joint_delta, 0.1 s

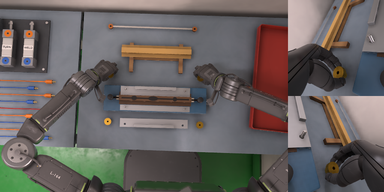R joints 111 44 -125 113 72 -33 39, 511 -107 31, 0 0 -100, 76 66 0, 21, tips 15 23 105, 20 56 105, 5 56 105, -8 36 47, -18 35 43. L joints 109 67 -122 109 92 -37 1, 513 253 32, 0 0 -100, -77 64 0, 21, tips 12 -23 104, 20 -56 105, 5 -57 105, -9 -36 47, -18 -35 43. Torso joints 599. Base. Camera 300 108 1240, 11 1 -99, 3 -100 0

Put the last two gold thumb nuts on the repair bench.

R473503515496470493514498t500499500i501500500m500501500r500500500l500500500 L488498495496494516494498t500501500i500499500m501500500r500500500l500500500 T501 B500500500
